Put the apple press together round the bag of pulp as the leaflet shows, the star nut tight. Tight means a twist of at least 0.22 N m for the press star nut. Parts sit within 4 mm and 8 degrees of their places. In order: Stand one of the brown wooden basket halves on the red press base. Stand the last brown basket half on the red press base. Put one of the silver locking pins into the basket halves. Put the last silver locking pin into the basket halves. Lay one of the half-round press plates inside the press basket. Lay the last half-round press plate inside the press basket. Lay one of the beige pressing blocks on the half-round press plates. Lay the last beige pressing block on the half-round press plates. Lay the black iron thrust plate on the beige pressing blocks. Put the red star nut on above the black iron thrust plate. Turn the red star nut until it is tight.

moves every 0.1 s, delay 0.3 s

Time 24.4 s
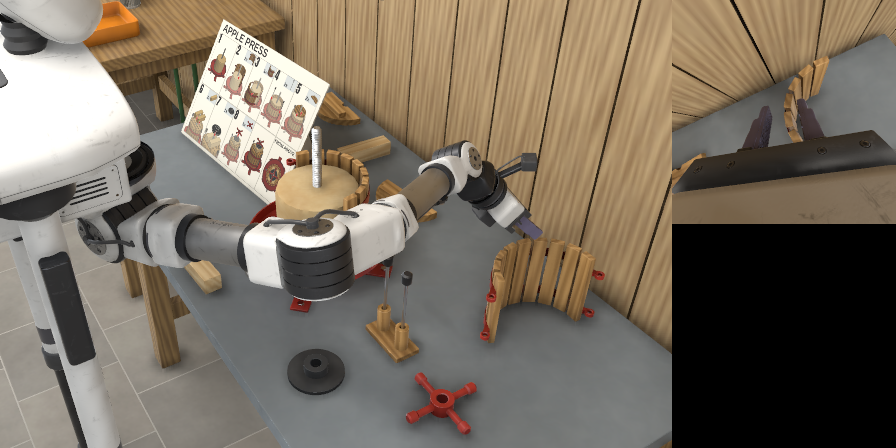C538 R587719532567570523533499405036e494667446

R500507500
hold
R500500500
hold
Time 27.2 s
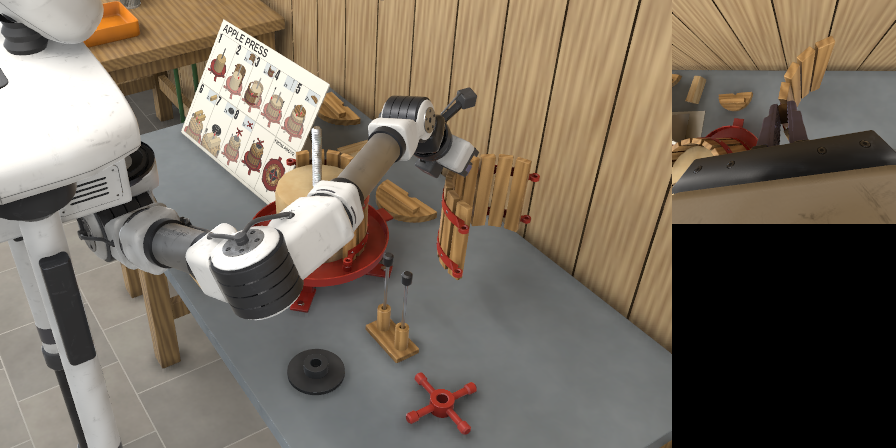C538 R549684536543571556579500439011e476656427

R455457504501480499500
R455457503501480499500
R455457503500480499500
R456457503501481500500
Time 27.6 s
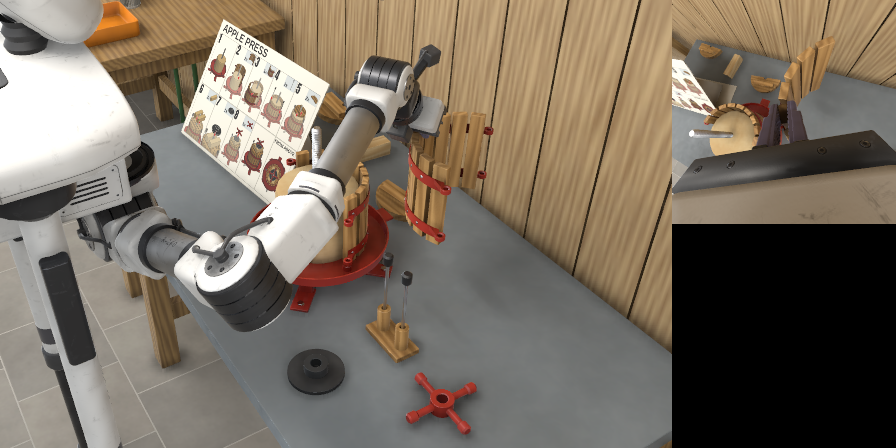C538 R530667537526571565593500463011e473658425

R455457504501481500500
R454459503501480499500
R452465504501480499500
R450473504501480499500
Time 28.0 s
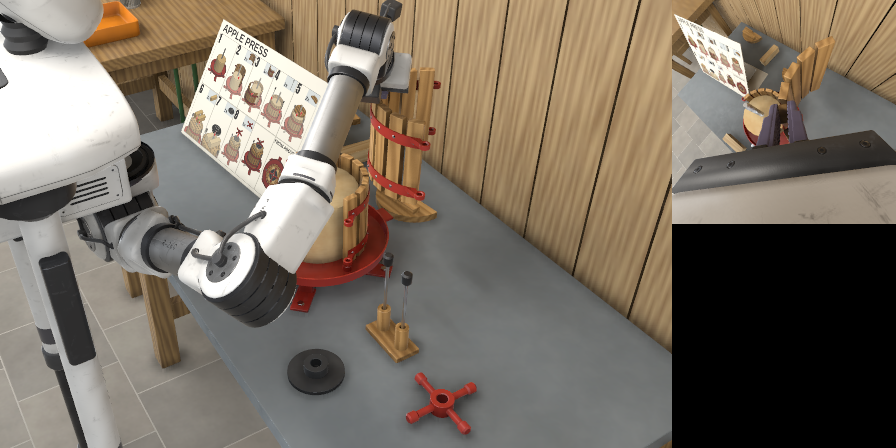C538 R511650539507571570599501489011e475656427

R446483505501480500500
R443491506501480500500
R441498506500481500500
R443504506500481499500
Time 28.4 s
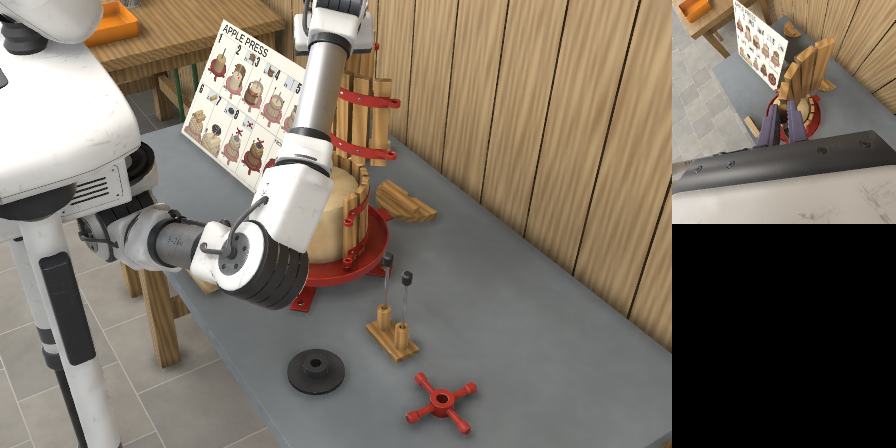C538 R490639540487571569598500518011e479655431

R451514505501484500500
R462523504501487500500
R476535502501491500500e504521496
R487545501500494500500e502527492
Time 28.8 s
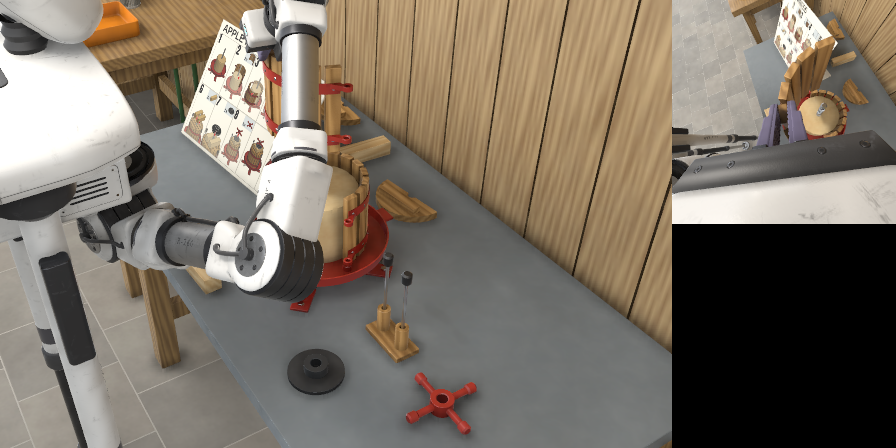C538 R467642543470571564590500543011e484658435

R495553500
R499556500500499500500
R500556500500499499500
R500556500500499499500
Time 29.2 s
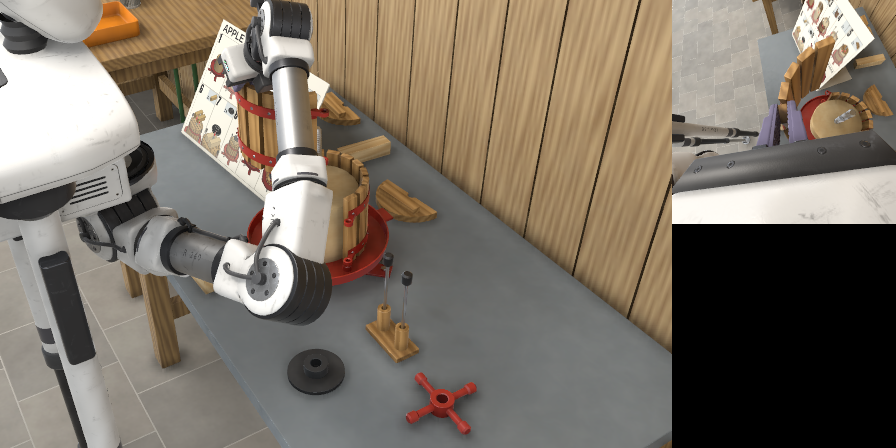C538 R460660543464571561586500551011e485669432

R502555501500499500500
R503552501500499500500e491534491
R507545503e493527496
R509537505500499499500e496521498
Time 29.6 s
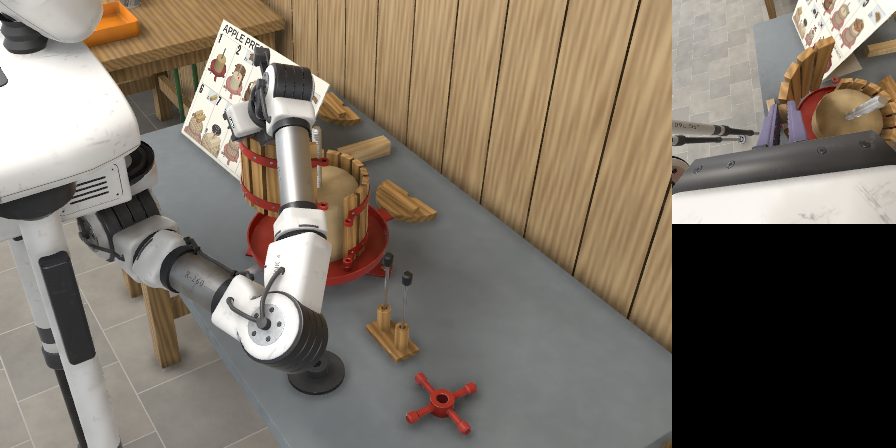C538 R461684544463571560585500552011e483686428

R511527507e500514502
R511519506
R507509503
hold
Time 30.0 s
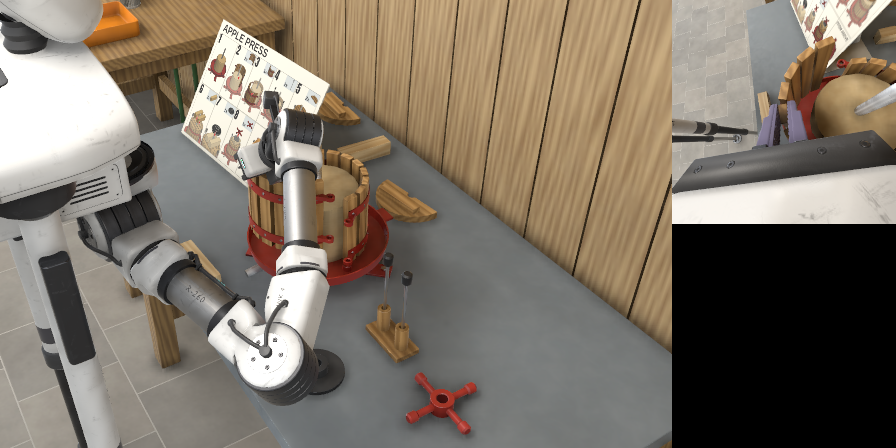C538 R464701546462571560585500553011e481696428

hold
hold
hold
R501501500
R502504500
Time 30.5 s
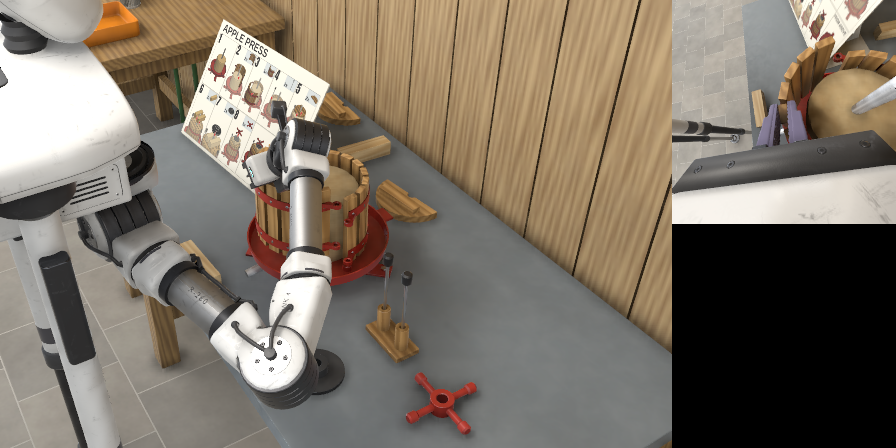C538 R466704547462571560585500553011e482697428

R503509500501499499500
R504512500500499498500
R504511501
R503509501
R502505500
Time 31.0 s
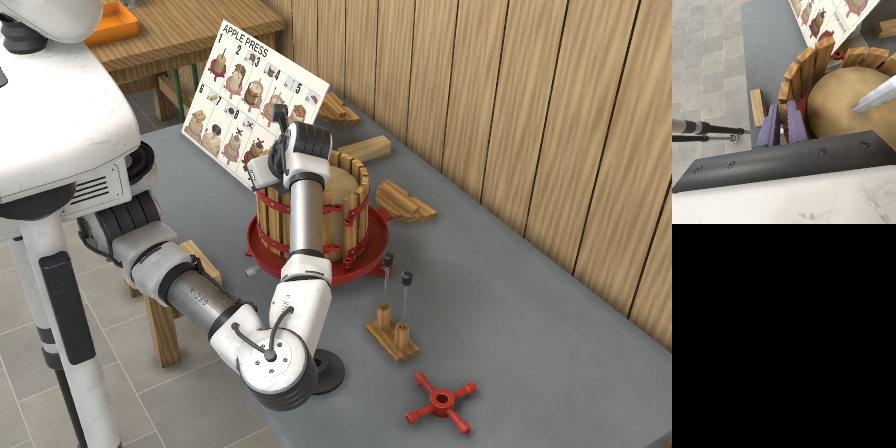C538 R467707547462571560584499554011e481699428

R501501499
hold
hold
hold
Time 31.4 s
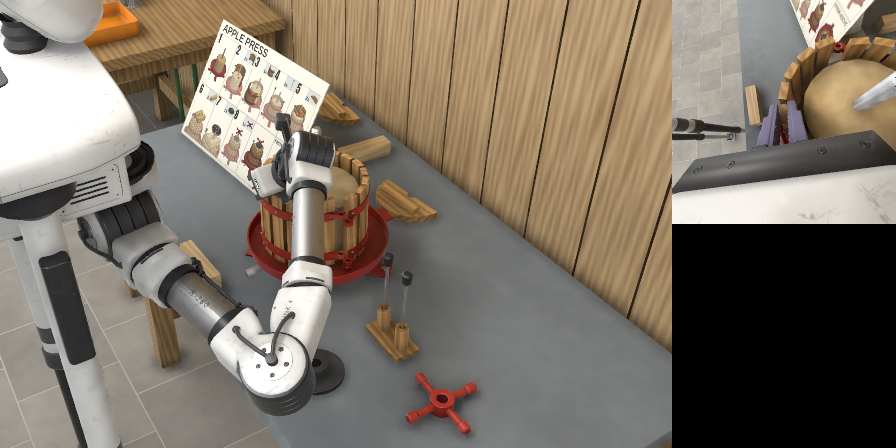C538 R468710547463572559584499554011e481701428

hold
R500500500501499499500
R500501500
R500502499
R500503499
R500503499
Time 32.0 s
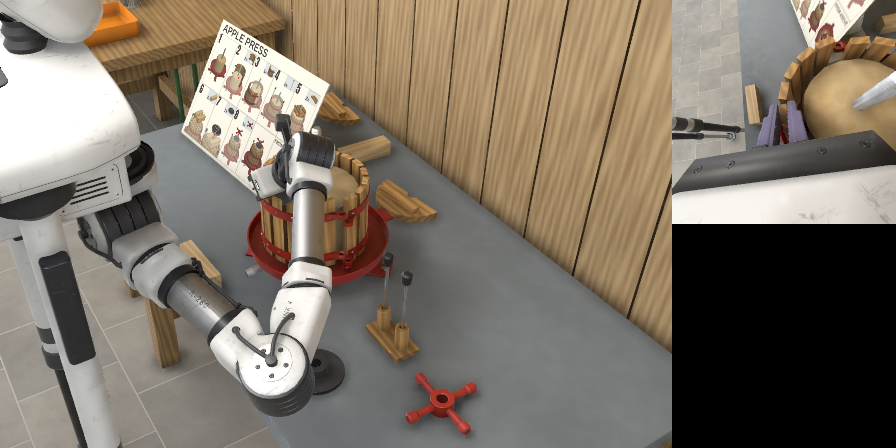C538 R468711547463572559584499555011e481701428

R500503500
hold
hold
hold
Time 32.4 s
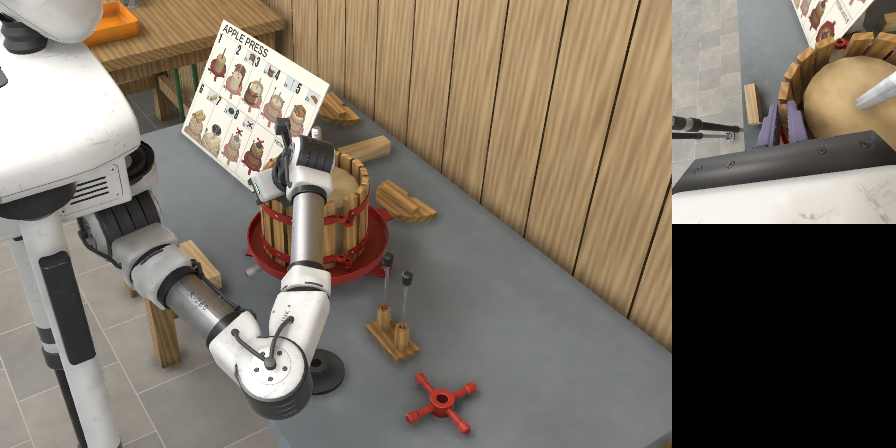C538 R468713547463572559584499555011e480702428

R501498500
R502499501
R504499503
R506499505500499500500
R507498505
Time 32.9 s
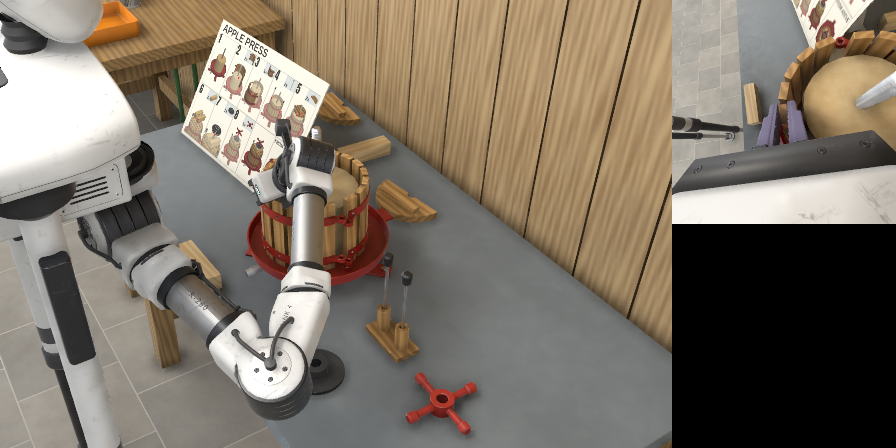C538 R468713547463572559584499555011e480702428

R507498505
R506499504
R505499503
R504499503
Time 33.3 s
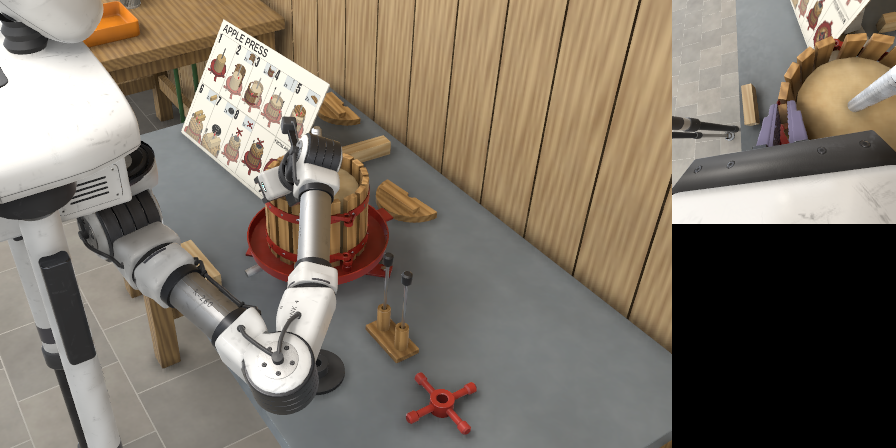C538 R471713549462572558583499555011e483701430

hold
hold
R500499500500500500500
hold
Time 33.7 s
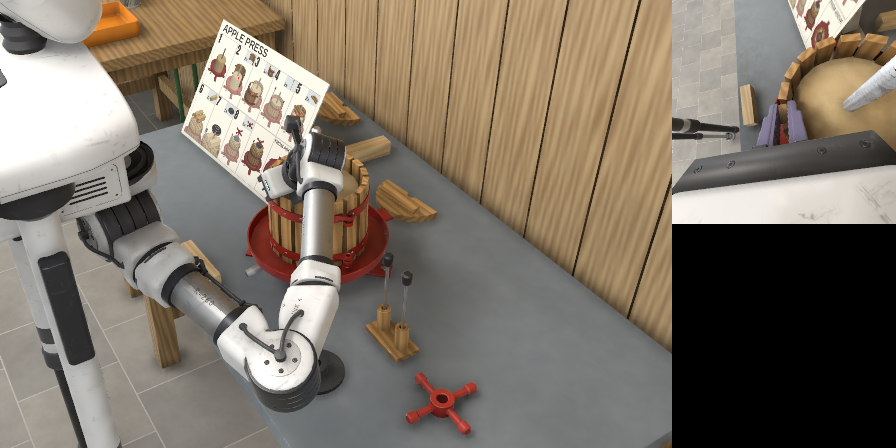C538 R472713550462572558584500554011e483701431

hold
hold
R500499500
hold
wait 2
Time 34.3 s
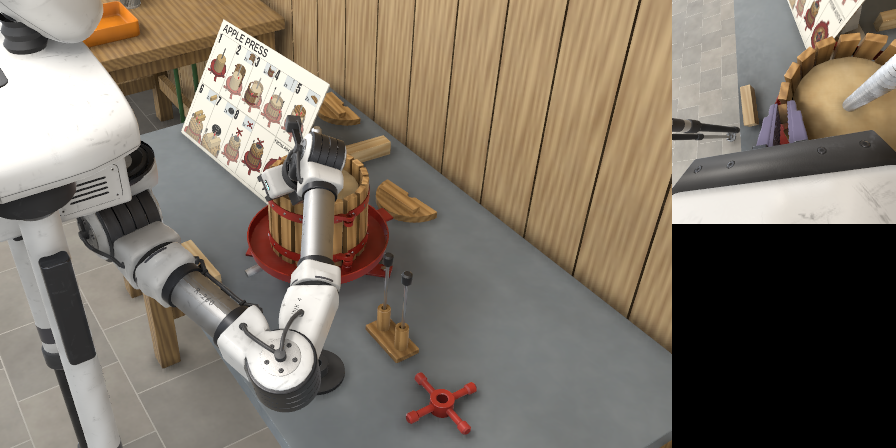C538 R471713549462572558584501554011e483701431

R500499500500500500515
R500500500500500500513
hold
hold
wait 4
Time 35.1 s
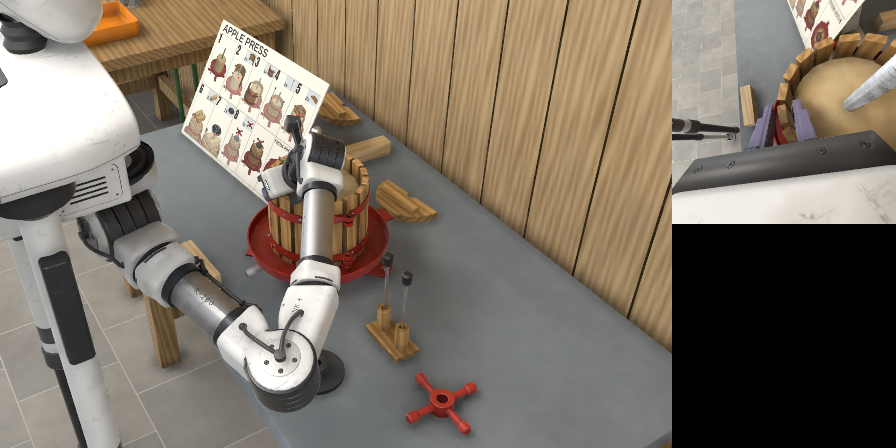C538 R471712550462572559584501554024e483701431

R501496501500499499500
R502491502501499498500
R503484502
R503478500500501500513
R508475496498503499500
R514476492496505498500
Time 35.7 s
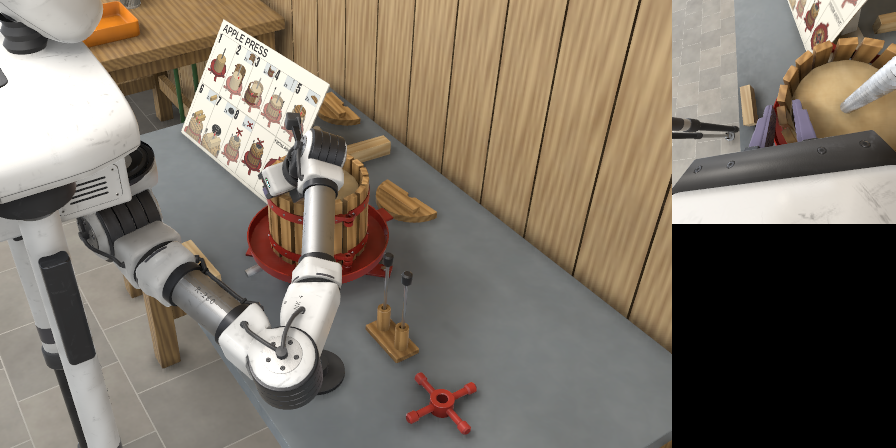C538 R472710550463572559584499555024e484699432

R523483486494508497500
R529491481492511496500
R534498477490513495500
R535501476489514496500
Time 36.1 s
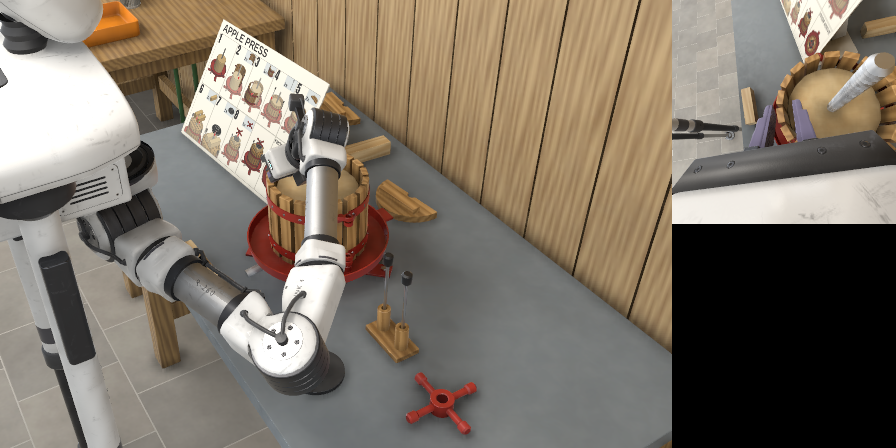C538 R476700548467575558586499551034e485690430

R536504474489515496500
R537506473488515496500
R537506472488514497500
R537506471487514498500
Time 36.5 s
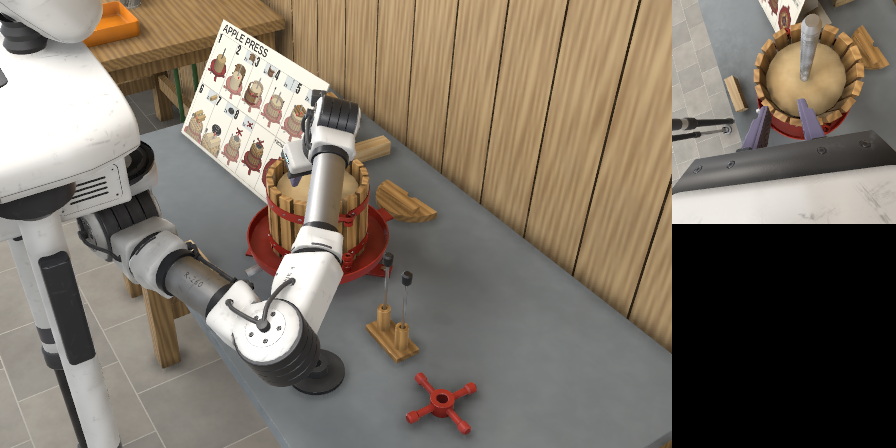C538 R490699539482584551594500533037e480681425

R537507470487514498500
R536507471487514498500
R534507472488513499500
R531506474488512500500
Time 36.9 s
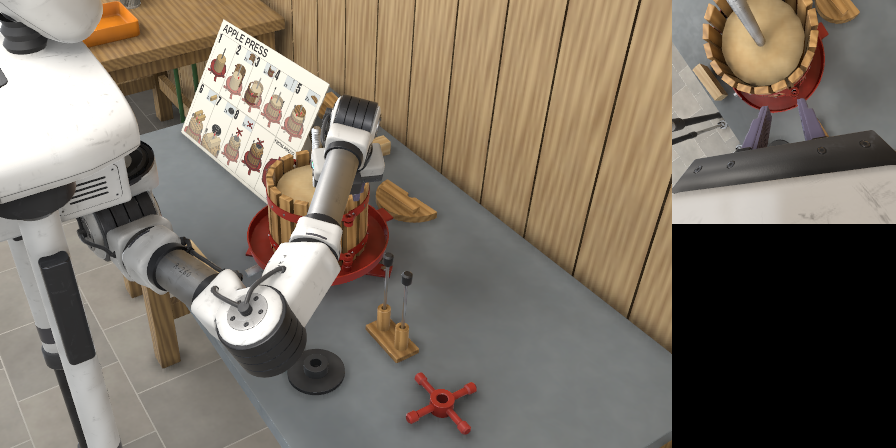C538 R506702527495592538599500513037e477672423

R526505478490510500500
R520504484493508500500
R511502490496505500500
hold
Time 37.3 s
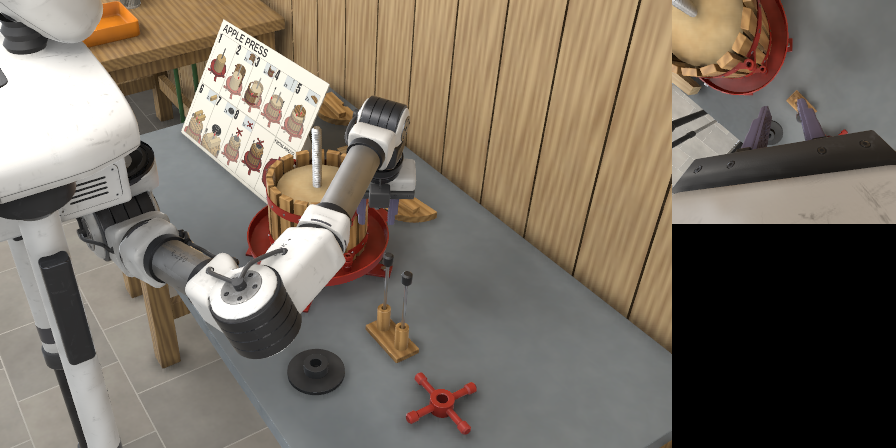C538 R520704515501598522600500495037e477665425

hold
hold
hold
R499504499
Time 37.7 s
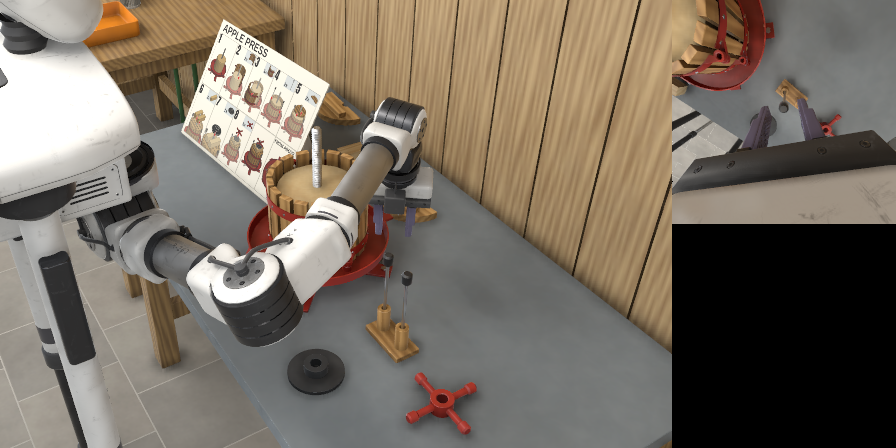C538 R524705512502598517599500489037e477664425

R498509498500501500500
R497517496499502500500
R496522494499502500500
R497525494
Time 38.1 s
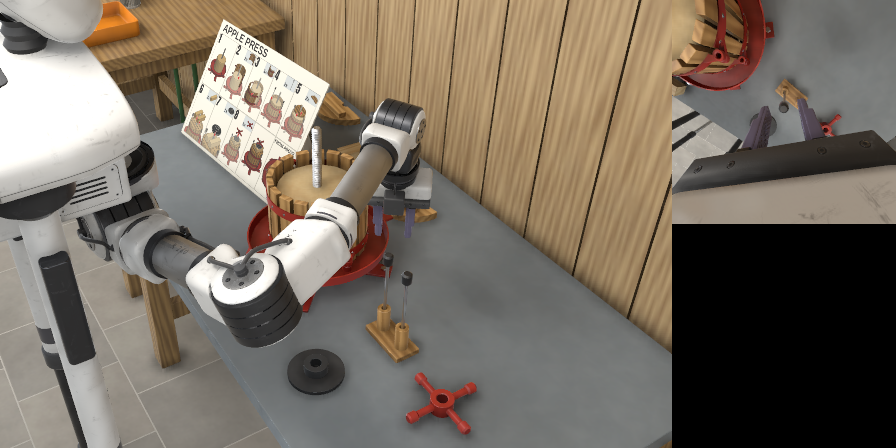C538 R524707512503598517599499489037e476665425

R498524497500501500500
R499520498
R499515499
hold
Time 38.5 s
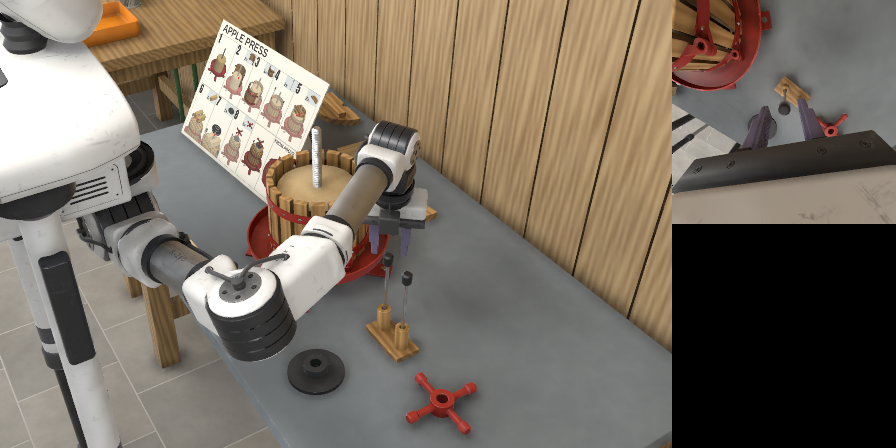C538 R523716509503599516599499486037e475669422

R500502500
hold
hold
R500500500500500500462
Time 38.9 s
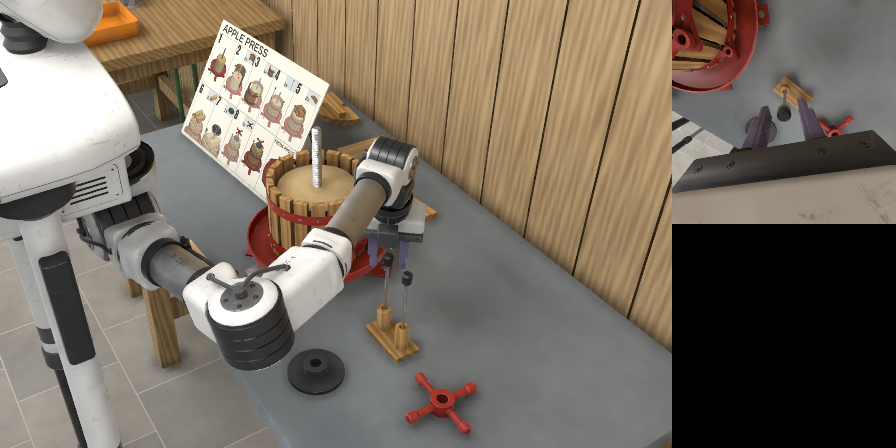C538 R522720509503599516599499486037e475671422

hold
hold
hold
hold
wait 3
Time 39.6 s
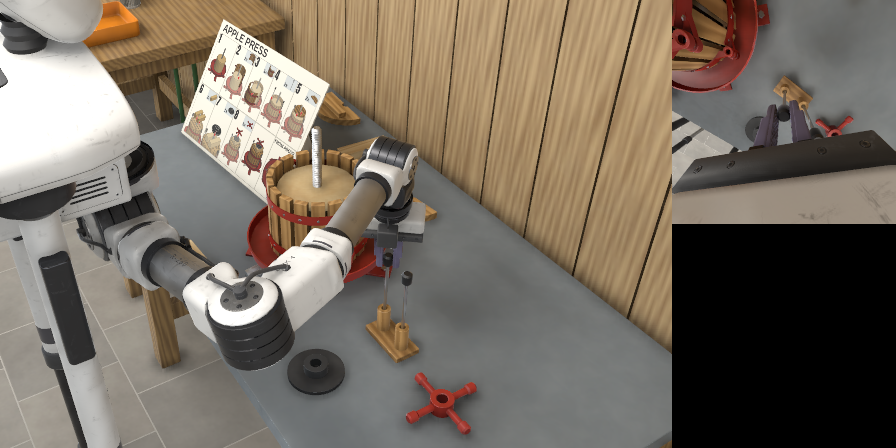C538 R522720509503599516599499486016e475671422

R500495500
R500488500
R500478500
R500470500
R499462502
R498457504
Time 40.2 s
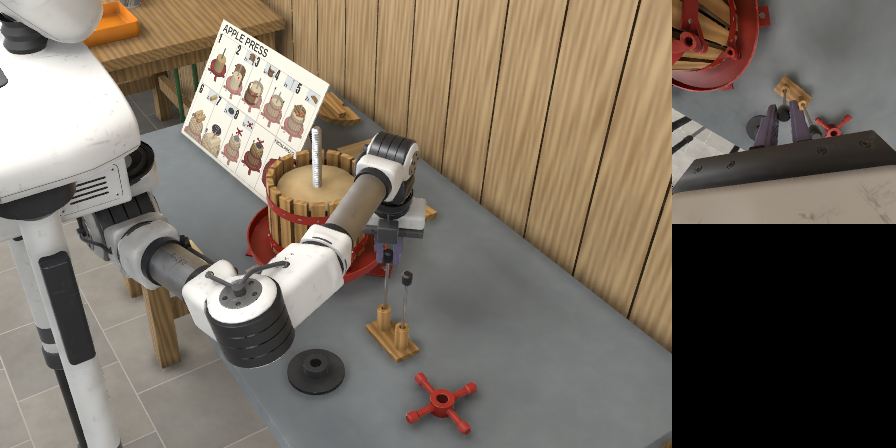C538 R522717509503599516599499486016e475670422

R495455510
R492455516
R488456523
R484457528
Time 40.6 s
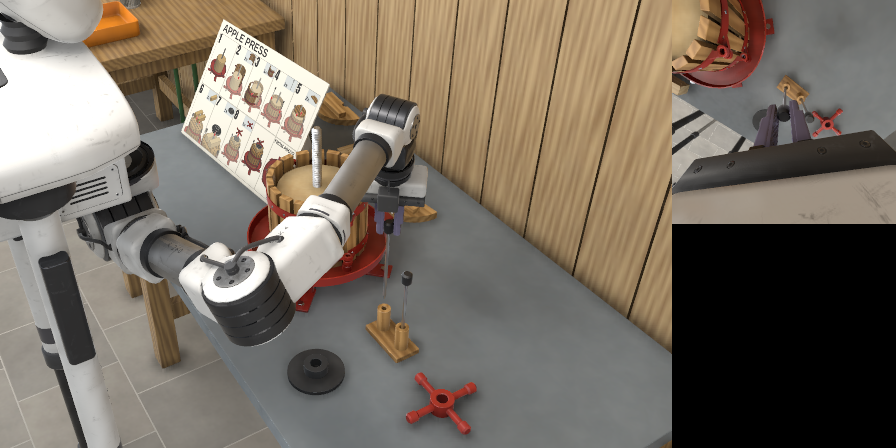C538 R521698511503599516599499486016e475660425

R482458532
R482459533499500500500e512477527
R482464533e516485529
R483472531499499501500e514487527
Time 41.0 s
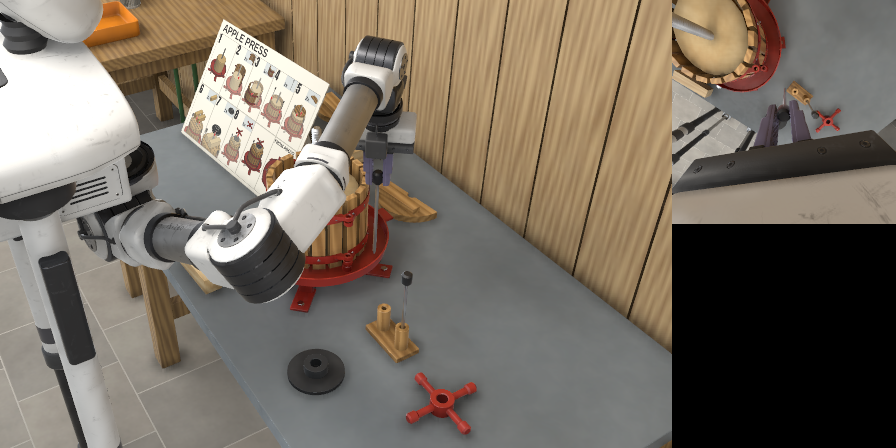C538 R515680522503599516599499486016e478649433

R486485525
R489498518
R494509510
R497513505
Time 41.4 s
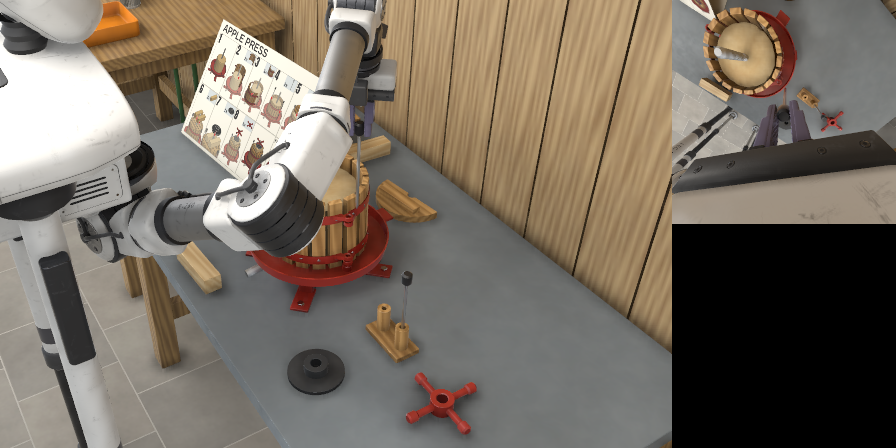C538 R508668535503599515599499487016e483642444

R499510502
hold
hold
hold
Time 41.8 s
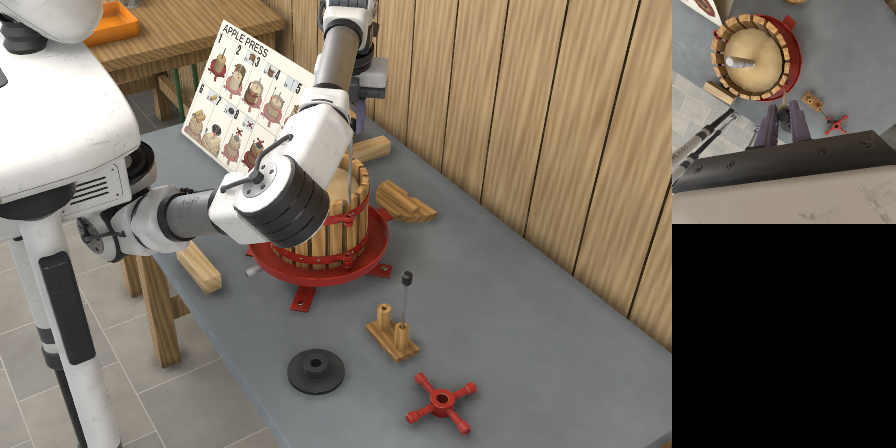C538 R506672538503599515599499487016e484643445

hold
R500501500
R500502499
R499504499500500499500
R499505499
R499505499500501499500
R499505499
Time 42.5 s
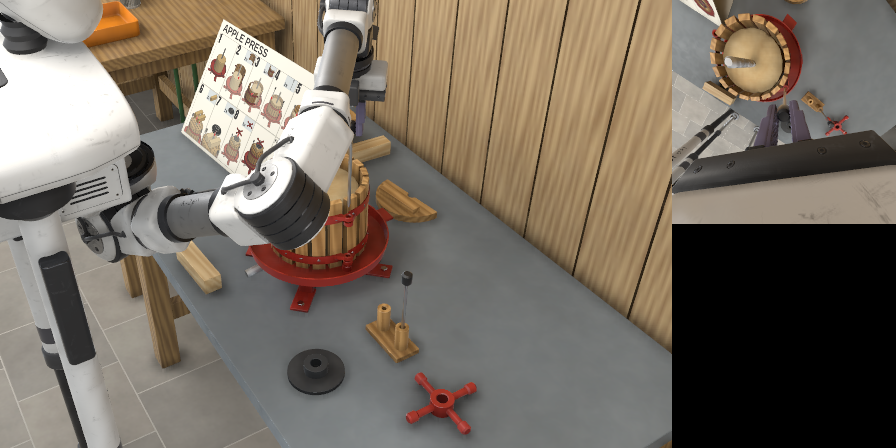C538 R506673538503599515599499487016e484643445

R499505499
R499505499499500499500e504507499
R500505499e507511500
R500505500500500500500e508513501
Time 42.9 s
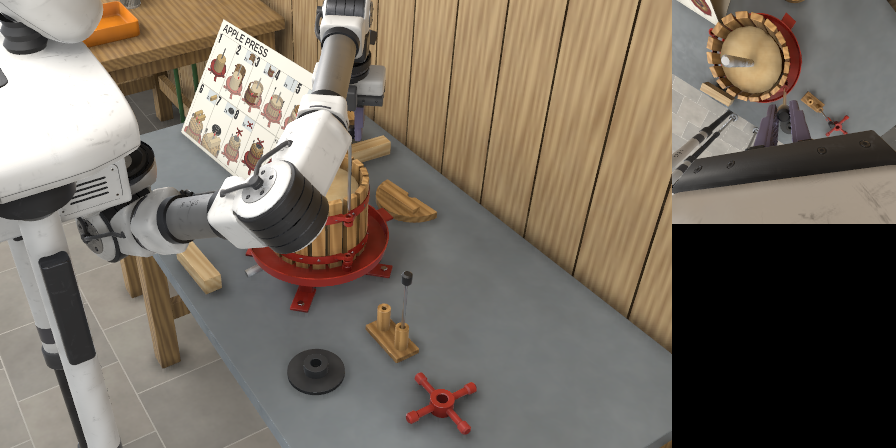C538 R505675537504599515599498486016e484644444

R500506500e506511500
R499506500
R500505500
R500505500
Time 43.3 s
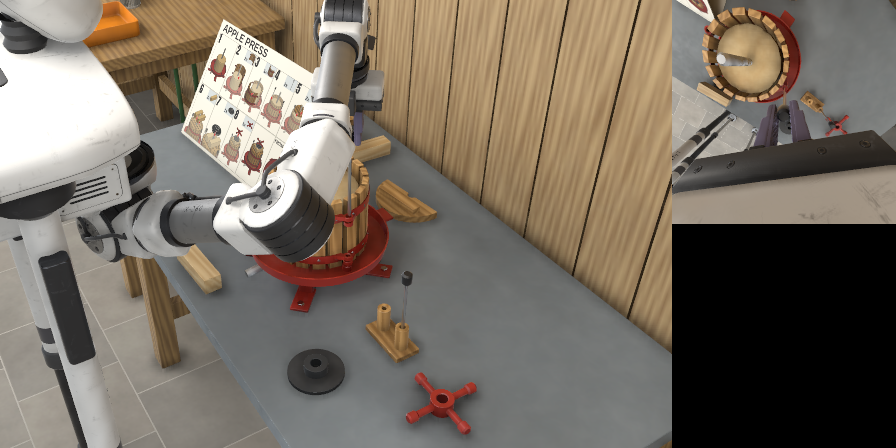C538 R505678537505599514599497486016e487649444

R500506500
R500506500
R500505500
R500505500
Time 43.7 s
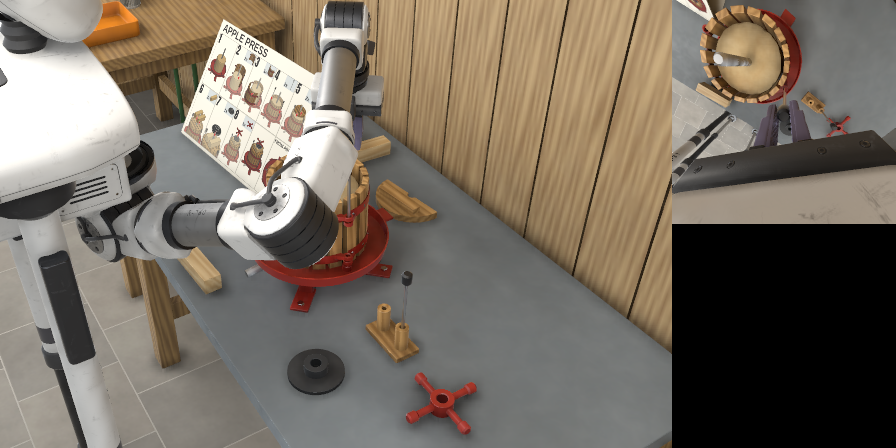C538 R505680537505599514599497486016e487650444

hold
hold
R500500500
hold
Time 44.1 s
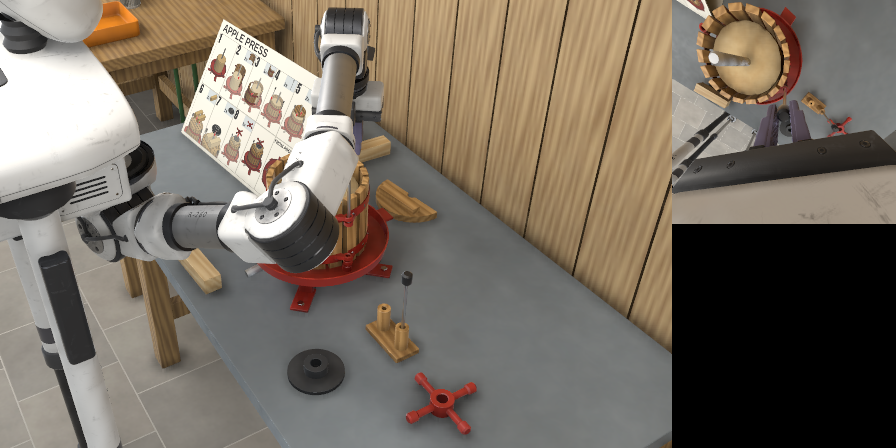C538 R505682537505599514599497486016e487651443

hold
R500506500
R500514500
R500524501
R499531501
R499533500
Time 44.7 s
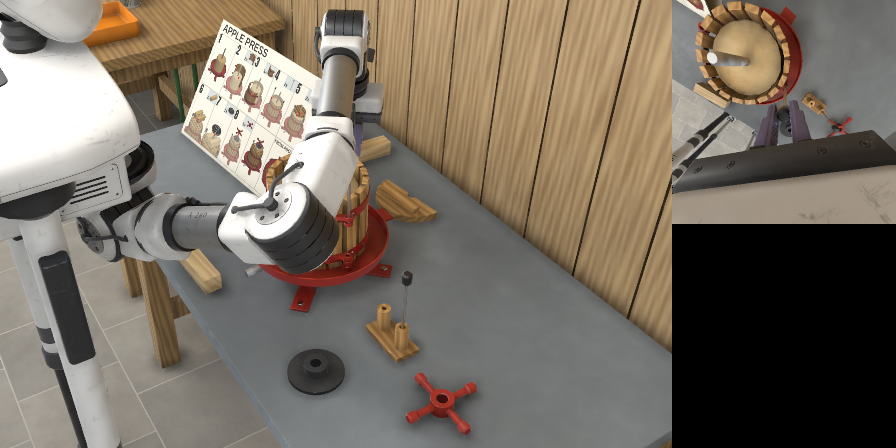C538 R505684537505599514599497486016e487652443

R499530500
R500523500
R500518500
R499514500
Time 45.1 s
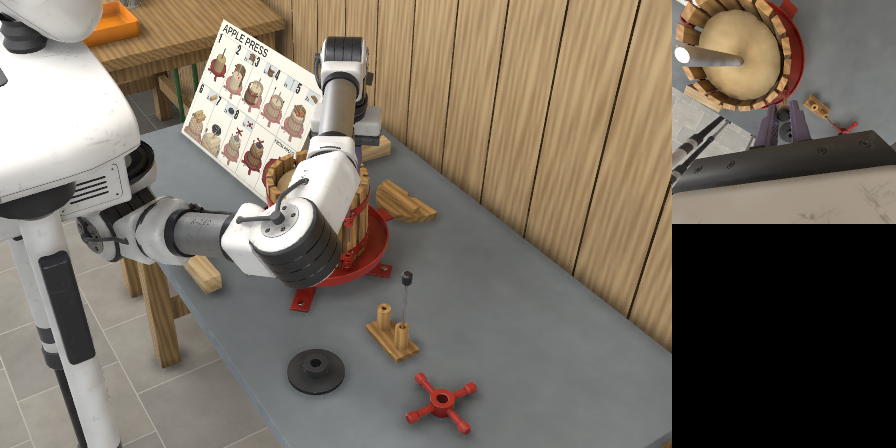C538 R505697537505599514599497486016e488658441

R500510500
R500505500
hold
hold
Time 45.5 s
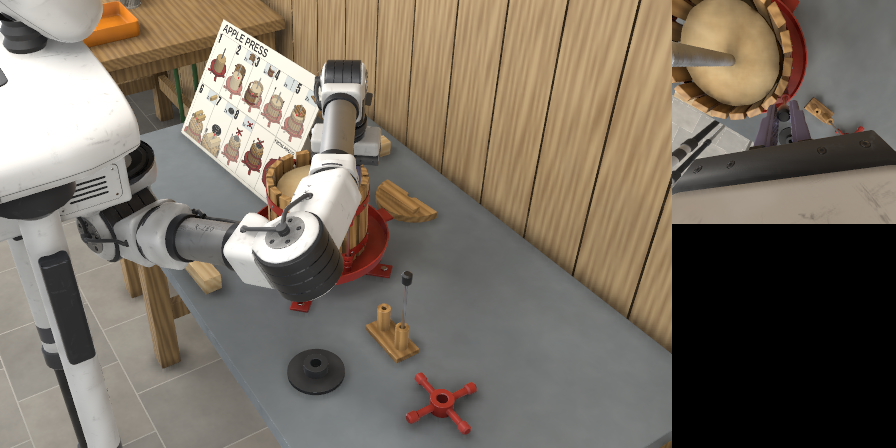C538 R505703537505599514599497486016e489660440

hold
R500501500
R500502500
R500504500
R500505500
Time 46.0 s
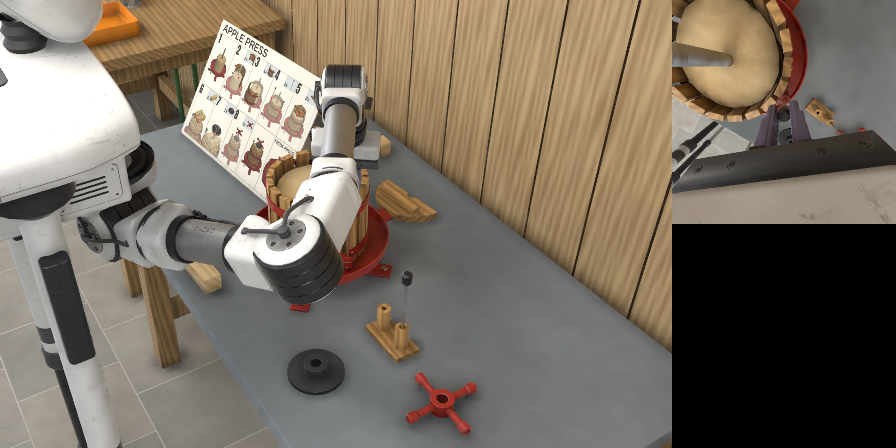C538 R505705537505599514599497486016e489661440

R499505500500499500500
R499505500
R499505500
R500505500500500501500
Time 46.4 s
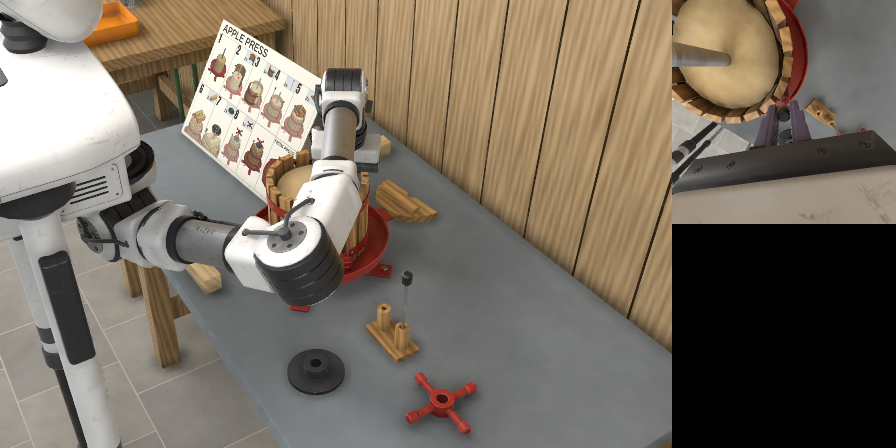C538 R505707537505599514599497486016e489662440

R500505501
R500505501
hold
R500500500
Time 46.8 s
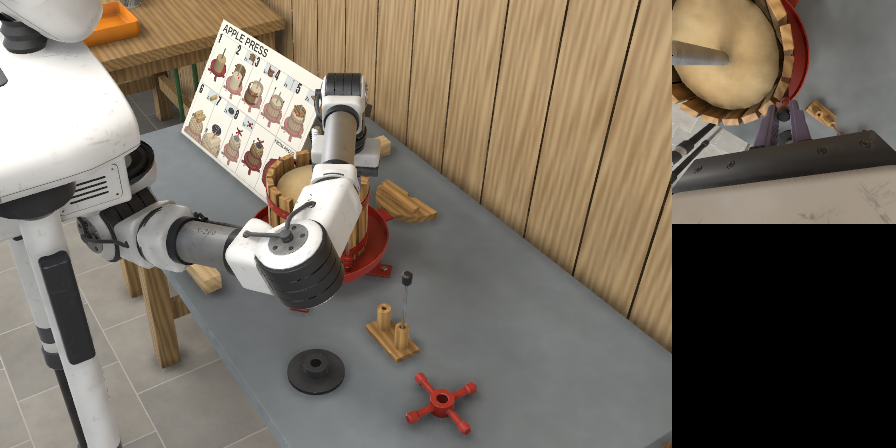C538 R505708537504599514599498487016e489663440

hold
hold
hold
hold
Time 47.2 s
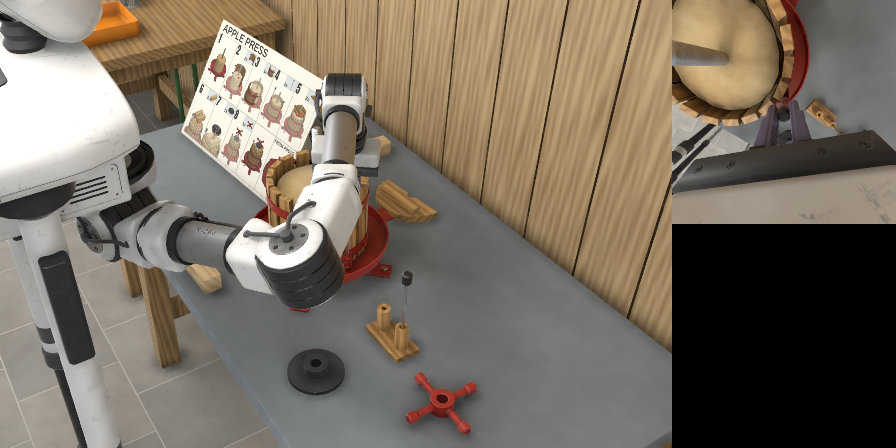C538 R505708537504599514599498487016e489662440

hold
R500500500500500500515
R500500500500500500513
hold
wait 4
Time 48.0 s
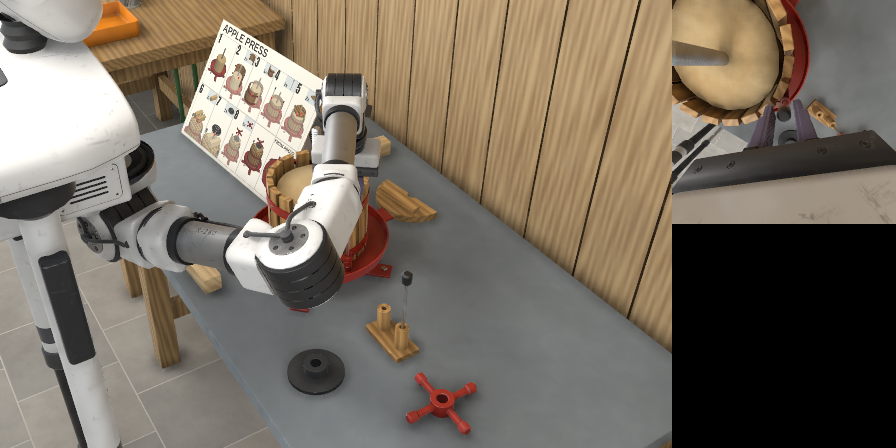C538 R505708537504599514599498487030e489663440

hold
R500496500
R500490500
R501483499
R503478496500500500508
R507478489
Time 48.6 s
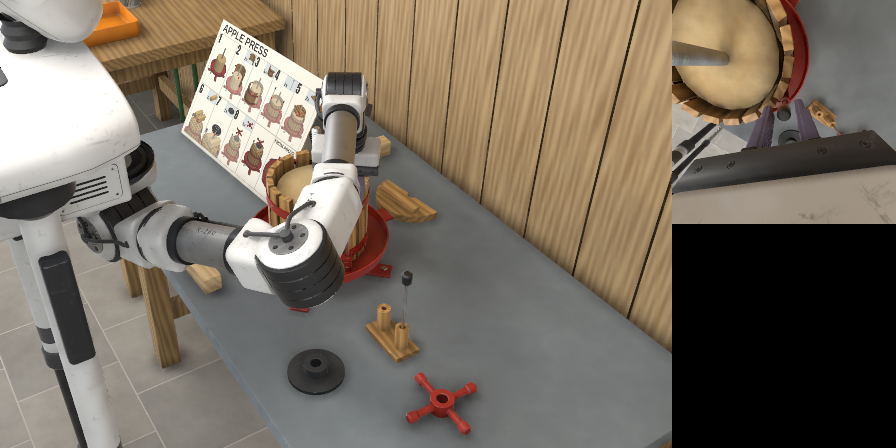C538 R505707537504599514599498487029e489662440

R512482480
R518493469501500501500
R524503461
R527510456501500501500
